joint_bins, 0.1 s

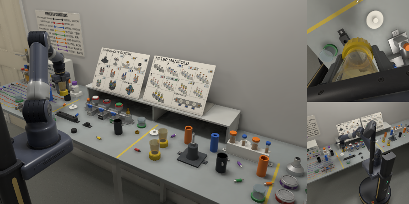R joints -38 43 73 0 64 -41, 465 318 170, 0 0 -100, 98 -20 0, 58. Torso joints 576. Base. Camera -588 -1071 853, 76 48 -43, 53 -85 -1

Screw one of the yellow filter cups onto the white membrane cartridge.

135 129 127 129 128 92 111 128 128 128 128
